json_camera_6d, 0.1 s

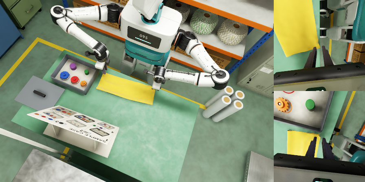R -223 -142 1285, -6 36 93, 27 -89 36, 22. L 129 -38 1272, 0 23 97, 26 -94 23, 22. Base. Camera 1171, 8 -41 -91
{"right": {"position": [-0.223, -0.142, 1.285], "rotation": [-0.962, -0.269, 0.047, 0.267, -0.893, 0.363], "gripper": 0.022}, "left": {"position": [0.129, -0.038, 1.272], "rotation": [-0.965, -0.254, 0.059, 0.261, -0.939, 0.225], "gripper": 0.022}, "base": [0.000, 0.000, 0.000]}

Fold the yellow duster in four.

{"right": {"position": [-0.225, -0.152, 1.253], "rotation": [-0.957, -0.283, 0.055, 0.283, -0.881, 0.378], "gripper": 0.022}, "left": {"position": [0.128, -0.040, 1.246], "rotation": [-0.983, -0.183, 0.028, 0.184, -0.948, 0.261], "gripper": 0.022}, "base": [0.000, 0.000, 0.000]}
